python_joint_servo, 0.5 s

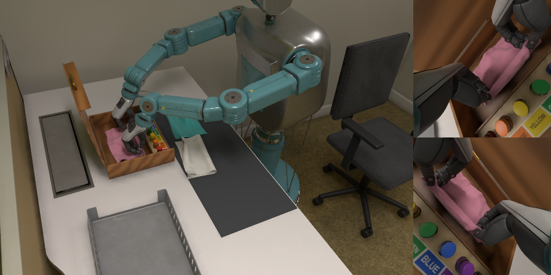R joints 91 7 -86 47 -116 64 -144, 683 -69 34, -21 -5 -98, 97 14 -22, 0, tips 18 39 122, 22 52 124, 5 46 124. L joints 90 8 -83 48 63 -65 34, 684 80 36, -22 5 -97, -96 15 22, 0, tips 17 -35 124, 22 -49 125, 4 -46 125. Torso joints 198. Base. Camera 918 1064 955, -36 -67 -65, -90 43 5
right.servo_j([1.588, 0.116, -1.496, 0.822, -2.024, 1.119, -2.515])
right.gripper.move(0.000)
right.move_thumb(0.018, 0.039, 0.122)
right.move_index(0.022, 0.052, 0.124)
right.move_middle(0.005, 0.046, 0.124)
left.servo_j([1.571, 0.148, -1.448, 0.846, 1.097, -1.136, 0.592])
left.gripper.move(0.000)
left.move_thumb(0.017, -0.035, 0.124)
left.move_index(0.022, -0.049, 0.125)
left.move_middle(0.004, -0.046, 0.125)
torso.move(0.198)
base.move(0.000, 0.000, 0.000)

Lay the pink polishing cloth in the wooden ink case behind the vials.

right.servo_j([1.585, 0.130, -1.497, 0.846, -2.032, 1.110, -2.500])
right.gripper.move(0.028)
right.move_thumb(0.015, 0.025, 0.124)
right.move_index(0.021, 0.068, 0.125)
right.move_middle(0.004, 0.068, 0.125)
left.servo_j([1.568, 0.159, -1.451, 0.870, 1.084, -1.129, 0.610])
left.gripper.move(0.028)
left.move_thumb(0.015, -0.026, 0.124)
left.move_index(0.021, -0.069, 0.126)
left.move_middle(0.004, -0.068, 0.126)
